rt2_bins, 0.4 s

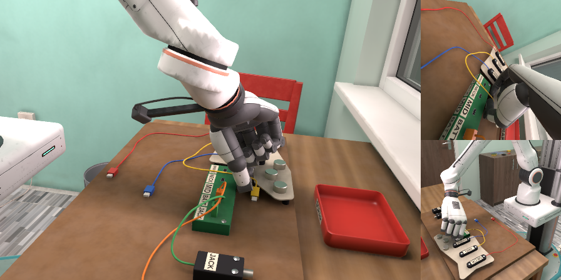R 630 43 787, 38 -1 -93, 6 100 1, 2, tips 24 49 154, 25 84 157, 8 61 105, -14 57 94, -30 55 85. Base. Camera 622 -515 1106, -12 91 -40, 99 15 6

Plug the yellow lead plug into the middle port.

0 128 128 128 128 128 128 255 128 132 128 129 124 128 128 128 128 128 128 128 128 128 128 128 128 128
